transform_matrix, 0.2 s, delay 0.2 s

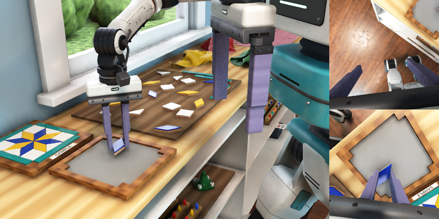R 508 -152 41, 0 0 -100, 100 5 0, 30. L 340 180 252, 0 0 -100, 0 -100 0, 128. Base. Camera 571 701 485, -20 -90 -39, -97 22 -2
right matrix: -0.047 0.999 -0.001 0.508 0.999 0.047 0.000 -0.152 0.000 -0.001 -1.000 0.041; gripper: 0.030
left matrix: 1.000 0.000 0.000 0.340 0.000 -1.000 0.000 0.180 0.000 0.000 -1.000 0.252; gripper: 0.128
base: 0.000 0.000 0.000

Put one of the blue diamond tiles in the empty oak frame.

right matrix: -0.049 0.999 0.000 0.508 0.999 0.049 -0.001 -0.153 -0.001 0.000 -1.000 0.031; gripper: 0.025
